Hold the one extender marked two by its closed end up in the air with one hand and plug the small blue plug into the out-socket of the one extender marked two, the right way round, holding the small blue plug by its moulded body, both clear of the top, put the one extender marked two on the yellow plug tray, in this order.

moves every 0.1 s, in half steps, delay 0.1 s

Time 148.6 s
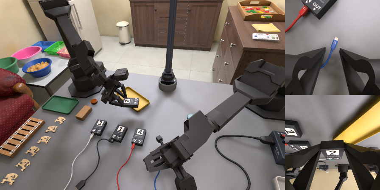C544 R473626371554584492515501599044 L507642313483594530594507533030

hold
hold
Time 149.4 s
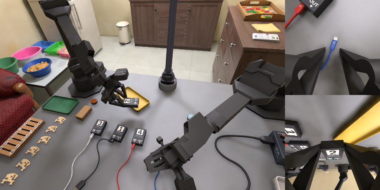C544 R473626371554584492515501599044 L507643314483594530595507532030

hold
L489452494495502509500
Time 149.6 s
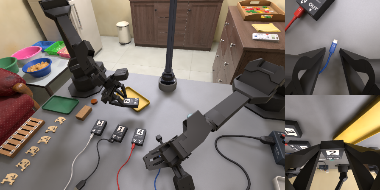C544 R473626371554584492515501599044 L506643315483594530595507531030

L490452493
hold
L490452493495500509470
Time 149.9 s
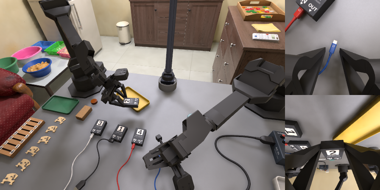C544 R473626371554584492515501599044 L506643315483594530595507531030

hold
hold
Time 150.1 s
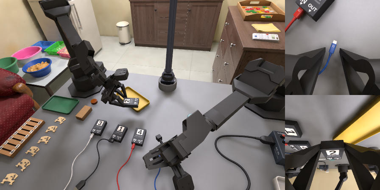C544 R473626371554584492515501599044 L506643315483594530595507531027

hold
hold
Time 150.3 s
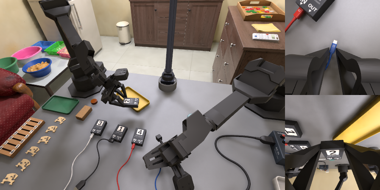C544 R473626371554584492515501599044 L506643315483594530595507531010

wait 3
L497434493
L505416496
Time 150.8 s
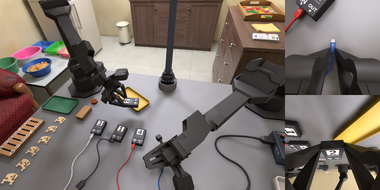C544 R473626371554584492515501599044 L506643315483594530595507531010

L511398515
L514390535
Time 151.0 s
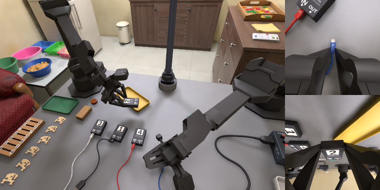C544 R473626371554584492515501599044 L507641316483594530595507530010

L516390563
L517394587497498508500
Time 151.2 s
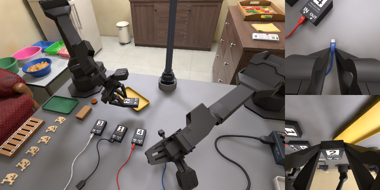C544 R473626371554584492515501599044 L509636317483594530595507531010

L515402608494492507500
L517410620494482505500
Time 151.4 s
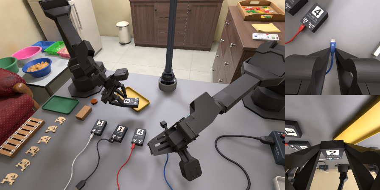C544 R473626371554584492515501599044 L511631323483594530595507532010

L510424626494468505500
L504436631493456503500
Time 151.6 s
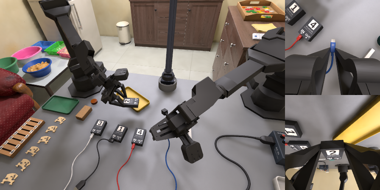C544 R473626371554584492515501599044 L513626332482594529593506536010

L490450629493446503500
L476462624493440503500
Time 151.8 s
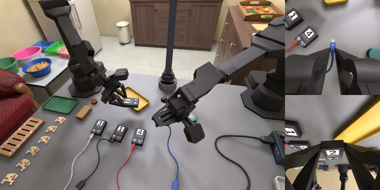C544 R473626371554584492515501599044 L514623342481595526588506546010

L459476614492438502500
L447484600492436502500
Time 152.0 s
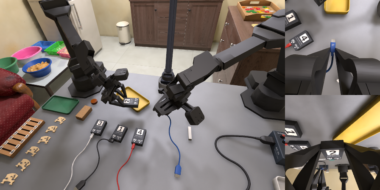C544 R473626371554584492515501599044 L513622352478595521579505561010

L443484577491436500500
L443482553491436500500
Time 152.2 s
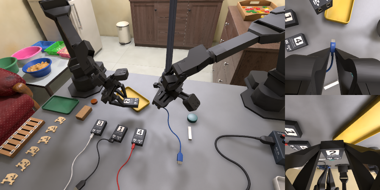C544 R473626371554584492515501599044 L510623361477596515566504575010

L446484532492438497500
L453482518493442499500
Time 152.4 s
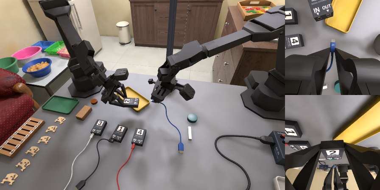C544 R473626371554584492515501599044 L506622367476597508550505586010

L461482512493448499500
L471482509494458501500
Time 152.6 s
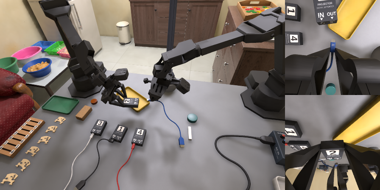C544 R473626371554584492515501599044 L502622369477597502534506594010

L480482505496474500500
L486482504
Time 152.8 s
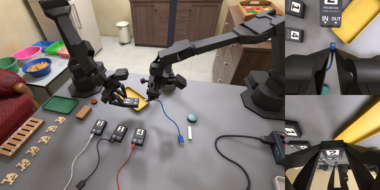C544 R473626371554584492515501599044 L500622370478598498520507598010

hold
hold
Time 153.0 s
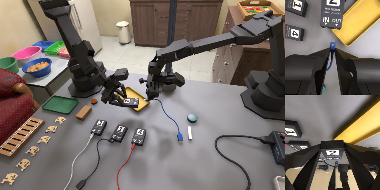C544 R473626371554584492515501599044 L500622370479598496516507598010

hold
L490494502496502506500
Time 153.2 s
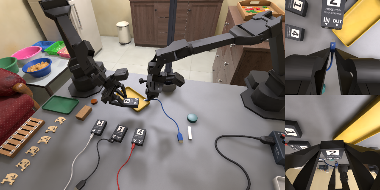C544 R473626371554584492515501599044 L499622370479598496516508598010

L486504504495504509500
L479506508493504510500
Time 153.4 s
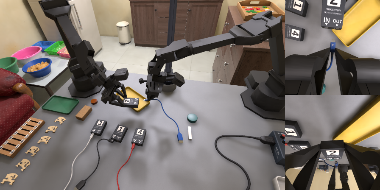C544 R473626371554584492515501599044 L499622370479598495516508598010

L482504508495504509500
hold
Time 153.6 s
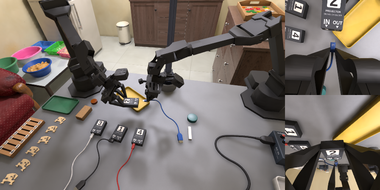C544 R473626371554584492515501599044 L498623370477597494517510598010

hold
hold
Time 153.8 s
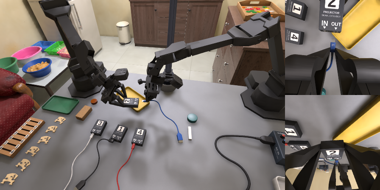C544 R473626371554584492515501599044 L497624371476597493517511598010

hold
R507486490 L497476493501500511500
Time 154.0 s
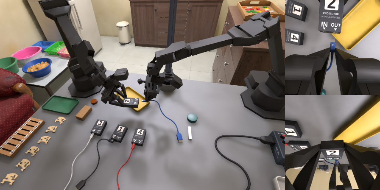C544 R473626371554584492515501599044 L497624371476597493518511598010

R509486482 L497464484501500517500
R510486475 L496460473501500526500
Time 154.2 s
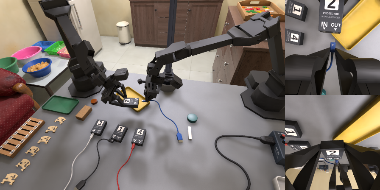C544 R473626371554584492515501599044 L497625371475597493518511598010

R513486467 L496454464502502532500
R512488464498500496500 L496458462502502532500
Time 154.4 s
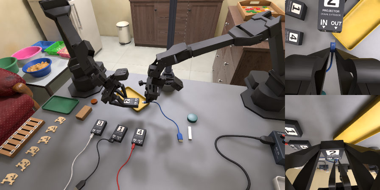C544 R474626371554584491515501599044 L497626370473596494518511598010

R512488464 L494468468502502528500
R511488466 L490476478
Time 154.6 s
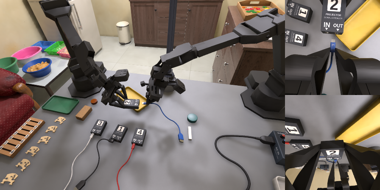C544 R474626369554584491515501599044 L498625367466594495518512598010

R512486470 L486484489501500513500
L488482497
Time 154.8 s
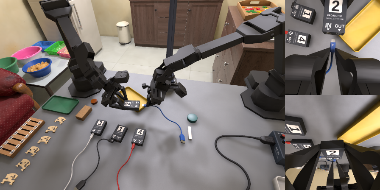C544 R474626366554584492514501599044 L497626364462592496518512598010

hold
hold
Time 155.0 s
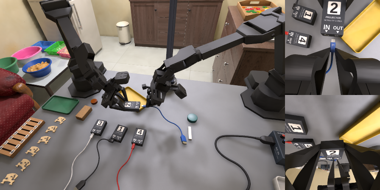C544 R475626365554584492514500599044 L497626364461592496517512598010

hold
hold
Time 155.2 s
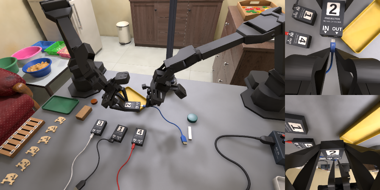C544 R475626365554584492514500599044 L497626364461592496517512598010

hold
hold
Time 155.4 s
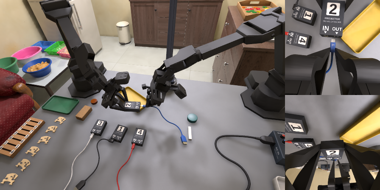C544 R475626365554584492514500599044 L497626364461592496517512598010

L495470503499500507500
L496460506498502510500
L498456510
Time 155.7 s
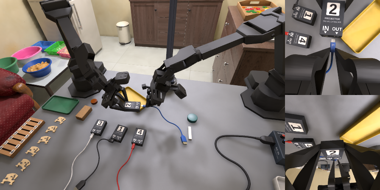C544 R475626365554584492514500599044 L497626364461592496517512598010

L497456512
L493466512499502507500
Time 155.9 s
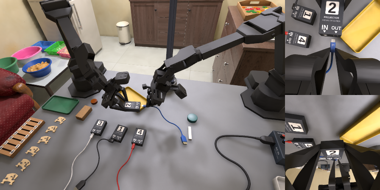C544 R475626365554584492514500599044 L497626365461592496518512598010

L488478508500500504500
L489482505
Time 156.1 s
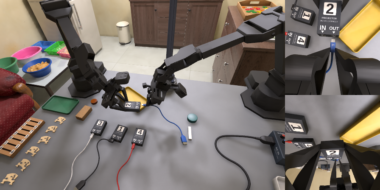C544 R475626365554584492514500599044 L497626366460592496518512598010

hold
hold
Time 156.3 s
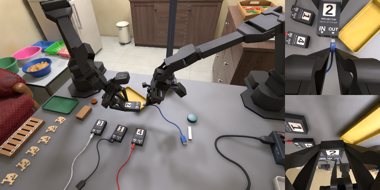C544 R475626365554584492514500599044 L497625366460592496518512598010

L490484502
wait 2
L488482499
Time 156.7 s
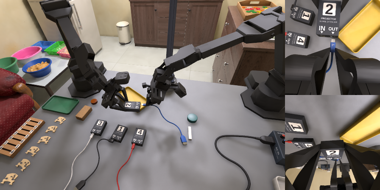C544 R475626365554584492514500599044 L497626366461592496518512598010

L488482497
L486482498
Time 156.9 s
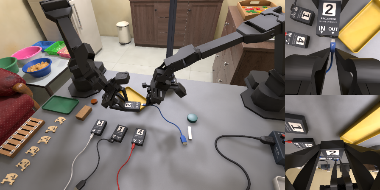C544 R475626365554584492514500599044 L497626366461592496518512598010

L484482499
L484482499502500504500
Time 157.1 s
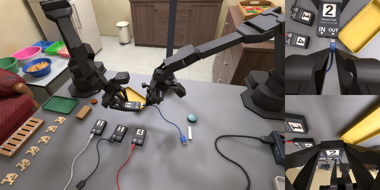C544 R475626365554584492514500599044 L496626366460592496518512598010

L485482501
L487482500502502504500
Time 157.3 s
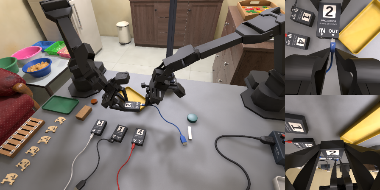C544 R475626365554584492514500599044 L496626366461592496518512598010

L487482501
R507488492
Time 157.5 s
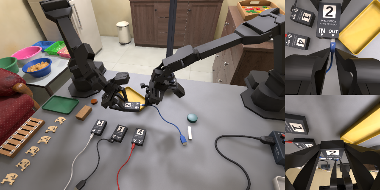C544 R475626365554584492515501599044 L495626366461592496518511598010

hold
hold
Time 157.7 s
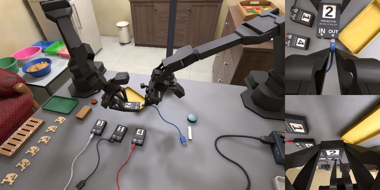C544 R475626364554584492514501599044 L495626365461592497518511598010

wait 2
L494470501499500507500
L499460498498500510500
L502458499496500511500
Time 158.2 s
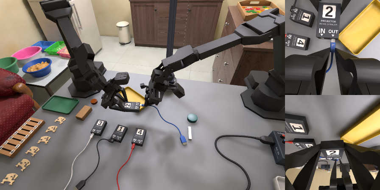C544 R475626364554584492514501599044 L495626365461592497518511598010

L504460498
L498470501498500510500
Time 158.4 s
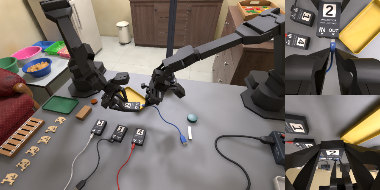C544 R475626364554584492514501599044 L496626365461592496518512598010

L491480504501500506500
L488480503
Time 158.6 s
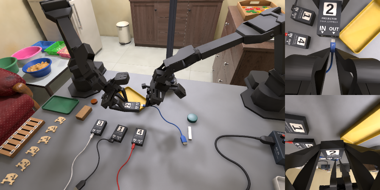C544 R475626364554584492515501599044 L496626365460592496518512598010

hold
hold
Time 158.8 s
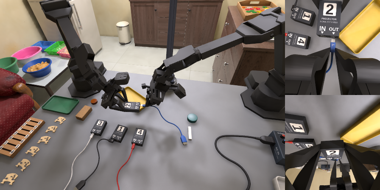C544 R475626364554584492514501599044 L496626365460592496518512598010

hold
hold
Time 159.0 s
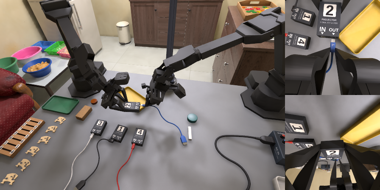C544 R475626364554584492514501599044 L496626365460592496518512598010

hold
L491484500499500503500
L489484496
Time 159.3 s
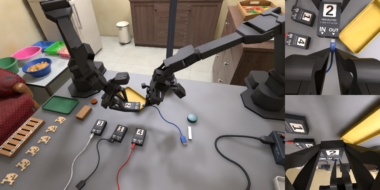C544 R475626364554584492514501599044 L496626365460592496518512598010

L488484497499502503500
L487482500
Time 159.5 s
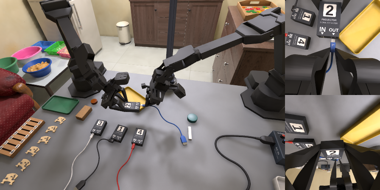C544 R475626364554584492514501599044 L496626365460592496518512598010

L485482501
L485482501
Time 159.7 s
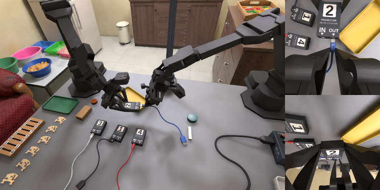C544 R475626364554584492514501599044 L496626365461592496519512597010

hold
hold
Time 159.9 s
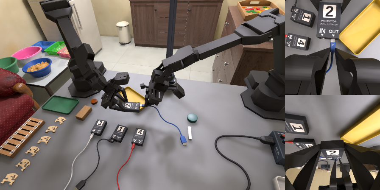C544 R475626364554584492515501599044 L495626365461592496519512597010

hold
R518482496497498495500 L481476516502504508500
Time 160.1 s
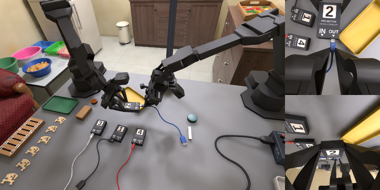C544 R475626364554584492515501599044 L495626365461592496519512597010

R525478497497496493500 L473472526501506511500
R532474498496496491500 L466468536499508512500
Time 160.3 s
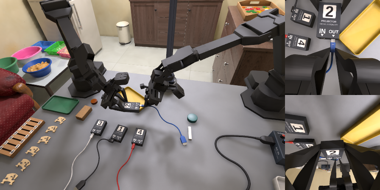C544 R475626364554584492515501599044 L495626365461592496519512597010

R540470501 L460462543500508513500
R546466505497496488500 L458458551501510515500
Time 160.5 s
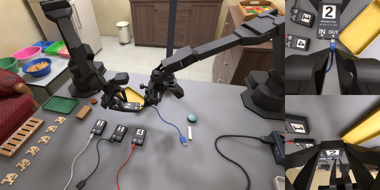C544 R474626364554584492513501599044 L494626365461592496519512597010

R553464508 L455456559501510517500
R553466508497496488500 L458456562
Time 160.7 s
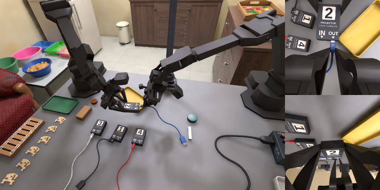C544 R474626364554584491513502599044 L493626365461592496519512597010

R547468507 L463456557501510517500
R537474505498500490500 L476452542501508515500
